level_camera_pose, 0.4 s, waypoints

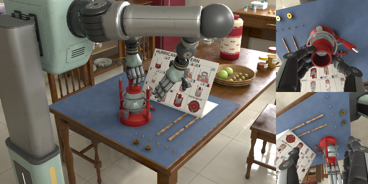R 131 597 1210, -19 93 33, -87 0 -49, 126, tips 0 -72 146, 23 75 146, 0 73 147, -23 72 149. L -40 632 1407, 1 100 -1, -56 2 83, 46, tips 0 31 145, 23 -25 146, 0 -33 147, -23 -24 146. Base. Camera 863, -1 44 90, 100 3 0
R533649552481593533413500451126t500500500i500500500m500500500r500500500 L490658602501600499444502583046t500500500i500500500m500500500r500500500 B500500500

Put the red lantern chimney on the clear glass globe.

R529655550480594527419500441116t500506499i500491500m500492500r500493498 L490658602501600499444502583045
